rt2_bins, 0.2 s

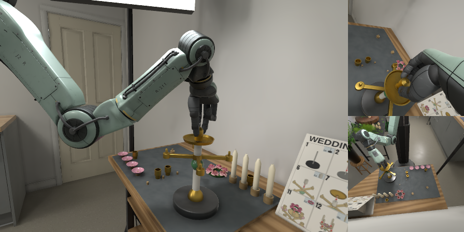R 598 -209 1132, 0 0 -100, 85 53 0, 22, tips 20 36 148, 30 76 149, 8 78 149, -13 49 75. Base. Camera 211 -643 1277, 55 82 -18, 83 -55 3

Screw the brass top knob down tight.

0 128 128 127 128 128 60 238 128 128 128 128 128 128 128 128 128 128 128 127 128 128 128
